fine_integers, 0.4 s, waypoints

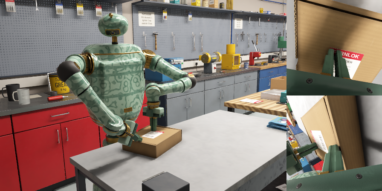R 381 -111 77, -15 81 -57, 11 -56 -82, 0. L 314 45 76, 3 -4 -100, 97 25 2, 5. Base. Camera 1314 -855 525, -75 63 -19, 65 76 -4
38093,-11120,7680,-21698,-2043,1029,0,31357,4544,7606,18972,24442,-157,540,0,0,0

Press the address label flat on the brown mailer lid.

38059,-11023,7454,-21722,-2039,1036,0,31811,2927,7469,18967,24422,-198,771,14,0,-1
